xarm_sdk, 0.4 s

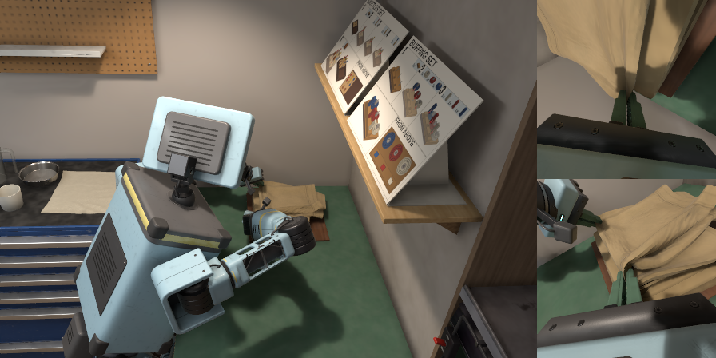R 498 196 71, 54 68 -50, 74 -66 -9, 4. L 586 396 78, 67 24 -71, -70 53 -48, 5. Base. Camera -190 -1099 1241, 40 73 -56, 89 -45 4
right.set_servo_cartesian([497.8, 195.8, 71.0, -169.6, -59.2, 39.3])
right.set_gripper_position(29)
left.set_servo_cartesian([585.8, 395.9, 77.8, -145.9, 31.5, -107.7])
left.set_gripper_position(36)
base.move(0.0, 0.0, 0.0)

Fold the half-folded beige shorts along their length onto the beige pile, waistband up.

right.set_servo_cartesian([483.8, 200.7, 58.5, -172.4, -59.2, 42.9])
right.set_gripper_position(14)
left.set_servo_cartesian([573.0, 402.3, 65.3, -146.5, 32.0, -107.6])
left.set_gripper_position(51)
base.move(0.0, -0.1, 0.0)
